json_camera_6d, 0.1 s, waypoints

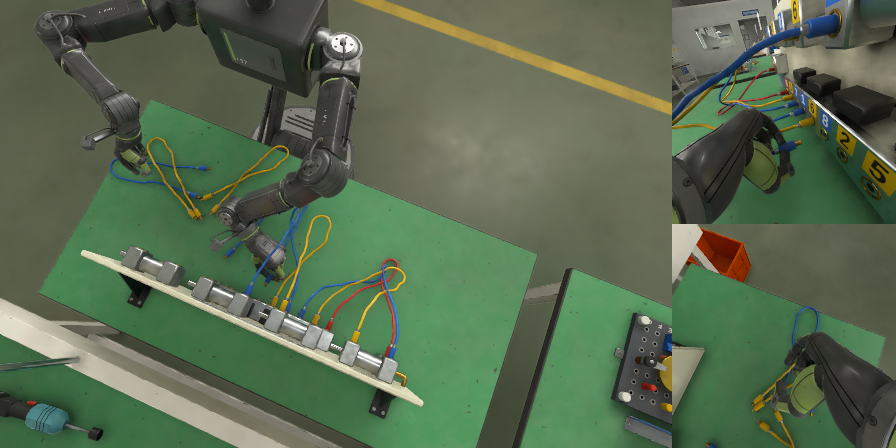R -522 -131 1175, 33 73 61, -76 -17 62, 14, tips 17 26 107, 18 68 108, 6 44 74, -10 41 66, -21 39 59. L -182 153 1213, 1 74 68, -89 -30 34, 1, tips 18 -35 106, 18 -57 108, 7 -45 62, -10 -43 56, -22 -42 51. Base. Camera 2110, 0 -24 -97
{"right": {"position": [-0.522, -0.131, 1.175], "rotation": [-0.555, 0.666, -0.498, -0.765, -0.172, 0.621], "gripper": 0.014, "thumb": [0.017, 0.026, 0.107], "index": [0.018, 0.068, 0.108], "middle": [0.006, 0.044, 0.074], "ring": [-0.010, 0.041, 0.066], "little": [-0.021, 0.039, 0.059]}, "left": {"position": [-0.182, 0.153, 1.213], "rotation": [-0.457, 0.604, -0.653, -0.890, -0.305, 0.340], "gripper": 0.001, "thumb": [0.018, -0.035, 0.106], "index": [0.018, -0.057, 0.108], "middle": [0.007, -0.045, 0.062], "ring": [-0.010, -0.043, 0.056], "little": [-0.022, -0.042, 0.051]}, "base": [0.000, 0.000, 0.000]}

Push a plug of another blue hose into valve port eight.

{"right": {"position": [-0.522, -0.131, 1.175], "rotation": [-0.555, 0.666, -0.498, -0.764, -0.172, 0.621], "gripper": 0.016, "thumb": [0.017, 0.026, 0.107], "index": [0.018, 0.068, 0.108], "middle": [0.006, 0.044, 0.075], "ring": [-0.010, 0.040, 0.066], "little": [-0.021, 0.039, 0.059]}, "left": {"position": [-0.185, 0.163, 1.211], "rotation": [-0.457, 0.604, -0.653, -0.890, -0.306, 0.340], "gripper": 0.000, "thumb": [0.019, -0.045, 0.101], "index": [0.021, -0.046, 0.101], "middle": [0.007, -0.045, 0.062], "ring": [-0.011, -0.043, 0.056], "little": [-0.022, -0.042, 0.050]}, "base": [0.000, 0.000, -0.001]}
